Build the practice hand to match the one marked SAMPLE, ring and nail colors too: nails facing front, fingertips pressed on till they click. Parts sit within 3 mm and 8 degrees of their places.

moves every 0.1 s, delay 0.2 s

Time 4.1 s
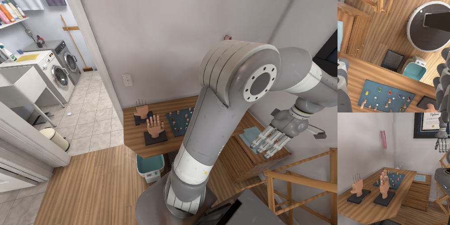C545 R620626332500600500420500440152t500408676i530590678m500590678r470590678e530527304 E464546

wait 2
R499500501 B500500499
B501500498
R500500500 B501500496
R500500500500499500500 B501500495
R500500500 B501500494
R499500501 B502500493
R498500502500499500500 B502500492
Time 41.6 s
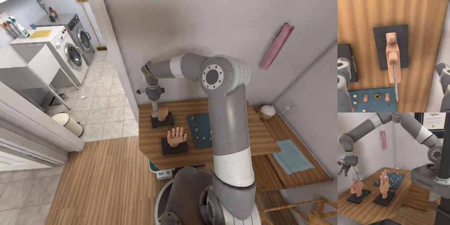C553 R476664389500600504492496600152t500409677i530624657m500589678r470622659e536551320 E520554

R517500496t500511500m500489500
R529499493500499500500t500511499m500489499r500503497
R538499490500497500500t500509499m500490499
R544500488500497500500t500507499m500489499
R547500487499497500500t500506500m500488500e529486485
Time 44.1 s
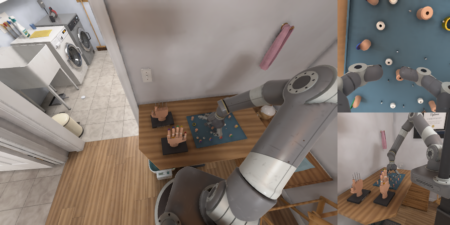C553 R579705363498600502459497591025t500471658i530624657m500519660r470620661e590552307 E520554

R501512500t500501499m500498499
R499504500t500504497i500496503m500492496r500502498
Rt500501499i500500499m500498499r500504496
Rt500505498i500496503m500494497r500502498
R500500500t500501501i500503498m500505502r500505496
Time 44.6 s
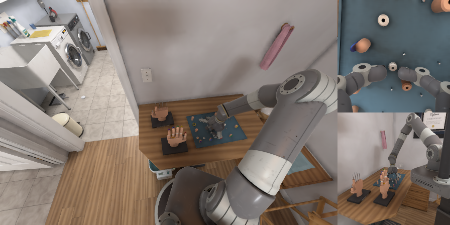C553 R581712363499600502458498591014t500477657i530622659m500515658r470620661e593558312 E520554

R500502500
R500506500
R500507500m500502501r500504496
hold
Rr500503497
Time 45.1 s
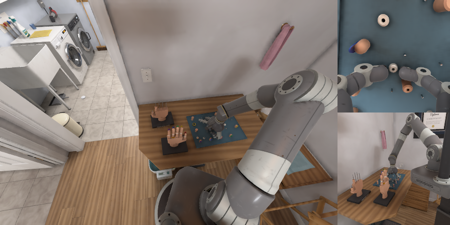C553 R581714363499600502459498591017t500479657i530625657m500519660r470622659e592559313 E520554

Rt500505500m500496500r500503497
Rm500495500
Rm500495500
Rt500504500m500495500
Rt500499500m500499499
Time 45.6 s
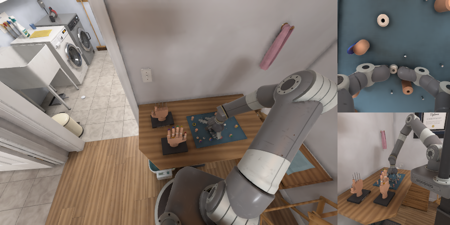C553 R581715363499600502458498591010t500482657i530625657m500516660r470621660e592559313 E520554

Rt500501499i500497503m500496498r500501499
R500500500i500493506m500496497r500496503
R500495500t500503499i500491508m500495498r500494505
R500488500i500492506r500495504
R498479500i500493505r500497502
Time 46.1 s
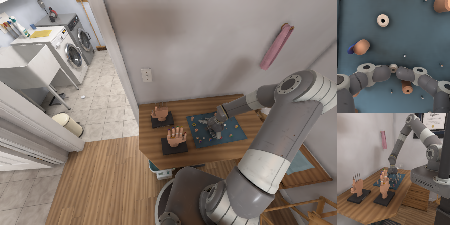C553 R581714363499600502458498591008t500483658i530620661m500514659r470616664e592559313 E520554

R495472500i500496503
R483469504500501500500t500503498
R470469507r500497502
R461470509500502500500i500502498r500496503e481484495
R458472510
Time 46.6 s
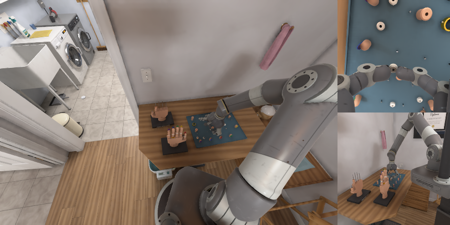C553 R575700364499600503459497591007t500483658i530609669m500514660r470612668e589551307 E520554

R457473510499502500500
R456473511499503501500r500502499
R455473511500502501500
R457472510500502500500
R457473510500503500500
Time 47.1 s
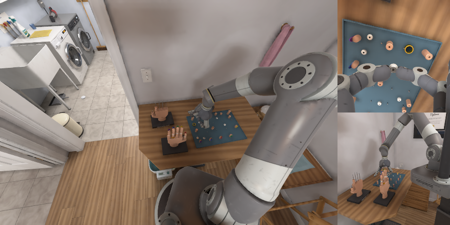C553 R552685369499600503463497593007t500483658i530605672m500514660r470609670e577543305 E520554

R456473511500503500500
R456473510499503501500
R457472510500503501500
R457473511500502500500e484499503
R456473511500502500500e484501505
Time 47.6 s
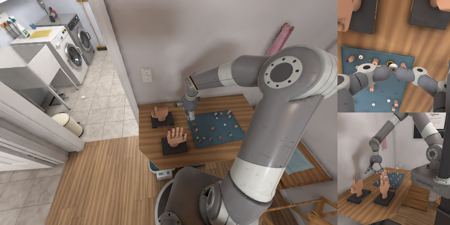C553 R527669375499600503469497595007t500483658i530605672m500514660r470609670e564539304 E520554

R456473511500503500500e482502505
R456474510500503500500
R455477510500502500500
R454482511500502501500
R451490512500502501500
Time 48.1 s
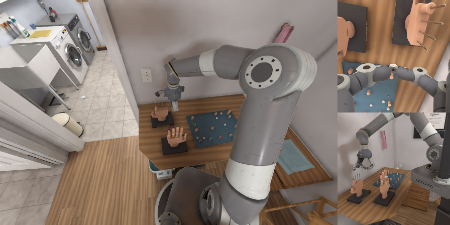C553 R502654380500600503474497596007t500483658i530605672m500514660r470609670e554539306 E520554

R450497512500502500500
R450503512500502500500
R453509511
R470526507501501500500
R487542503
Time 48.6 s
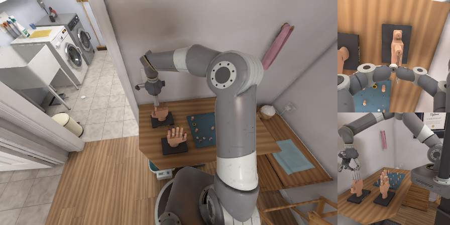C553 R475651386500600502477498597007t500483658i530605672m500514660r470609670e539547316 E520554

R497545501e499518515
R501539500
R501529500
R501520499
R501510499
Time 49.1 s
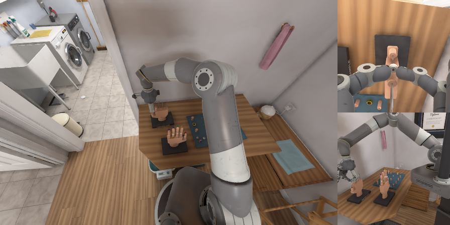C553 R468672388500600502478498598007t500483658i530605672m500514660r470609670e532558324 E520554

hold
hold
hold
R500503500
R501507500
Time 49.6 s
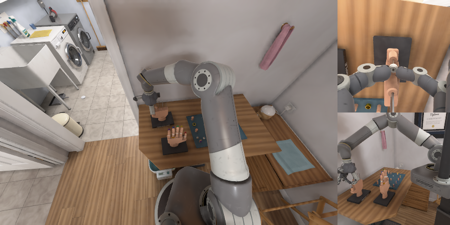C553 R469675388500600502478498598007t500483658i530605672m500514660r470609670e532560326 E520554

R501508499
R500508499
R500509500
R500510500
R500508500
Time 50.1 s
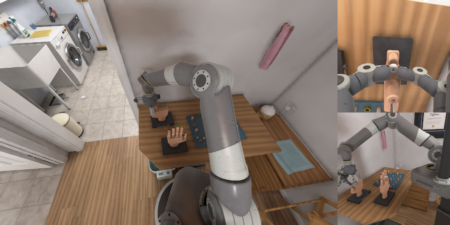C553 R469679388500600502478498598007t500483658i530605672m500514660r470609670e532561327 E520554

R501504500
R501502500
hold
hold
hold
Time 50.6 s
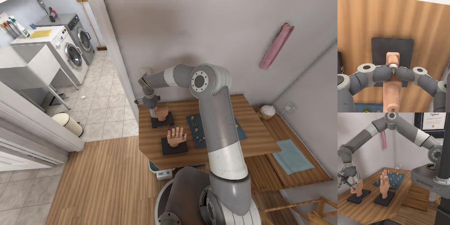C553 R469682388500600503478498598007t500483658i530605672m500514660r470609670e531563328 E520554

Rt500502499i500503498m500498499r500501499
Rt500500499i500501500m500499500r500501500
R500497500t500498500m500502500r500501500
R500492500t500499500m500501500
R500480500t500497500i500503498m500503500r500502498
R500468500t500491500i500511493m500509500r500508494
